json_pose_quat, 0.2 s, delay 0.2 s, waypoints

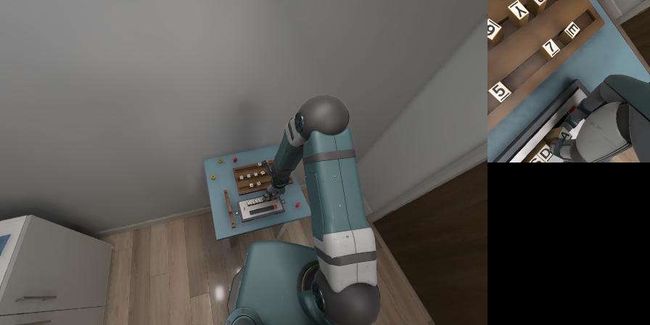R 397 177 43, -39 48 -79, 38 -70 -61, 3, tips 15 34 124, 15 60 126, 7 45 64. Base. Head 14 56. Camera 9 190 900, 54 14 -83, 25 -97 0
{"arm": {"position": [0.397, 0.177, 0.043], "rotation": [0.300, -0.912, -0.249, 0.131], "gripper": 0.003, "thumb": [0.015, 0.034, 0.124], "index": [0.015, 0.060, 0.126], "middle": [0.007, 0.045, 0.064]}, "base": [0.000, 0.000, 0.000], "head": [0.251, 0.979]}

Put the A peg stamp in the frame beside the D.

{"arm": {"position": [0.394, 0.183, 0.046], "gripper": 0.010, "thumb": [0.015, 0.028, 0.124], "index": [0.015, 0.065, 0.126], "middle": [0.007, 0.045, 0.063]}, "head": [0.262, 0.980]}
